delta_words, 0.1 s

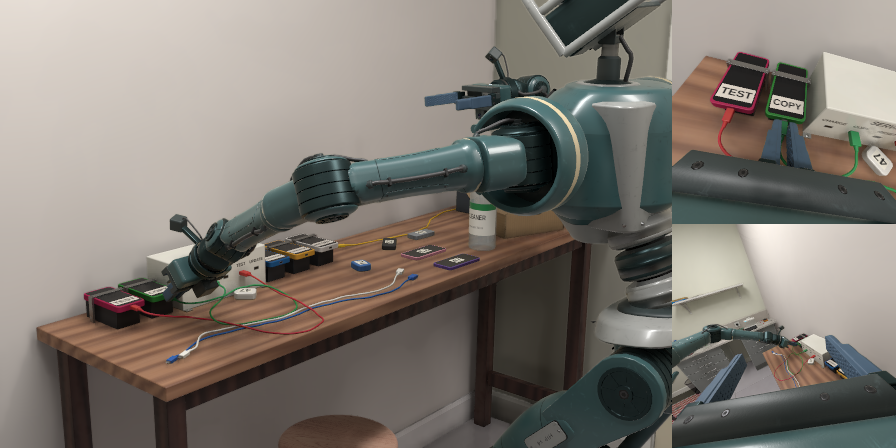R 220 227 1848, -91 7 -42, -42 5 91, 110. L -301 546 1610, -56 63 54, 68 -1 73, 9. Base. Camera 599, 0 25 97, 100 0 0

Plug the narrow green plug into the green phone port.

R left 1 down 1 away 1 tipaway 0 L left 10 up 4 away 13 tipaway 1 tipleft 2 close 9 B500500500
